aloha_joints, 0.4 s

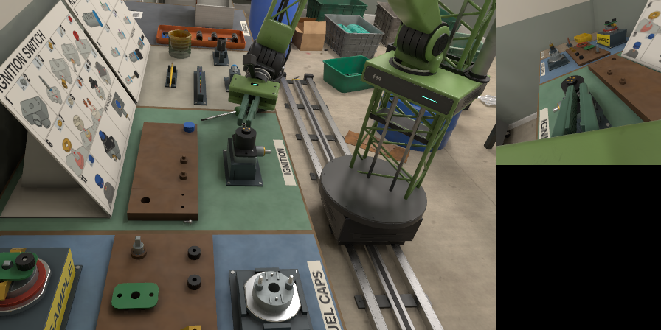R joints 9 46 114 133 62 14, 980 14 98, 82 53 -23, 55 -84 2, 8. Torso joints 592. Base. Camera 1558 520 559, -62 -51 -59, -69 71 11
[0.156, 0.801, 1.985, 2.316, 1.085, 0.250, 0.07, 0.592, 0.000, 0.000, 0.000]

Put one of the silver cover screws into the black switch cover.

[0.154, 0.815, 1.988, 2.326, 1.087, 0.253, 0.00, 0.592, 0.000, 0.000, 0.000]
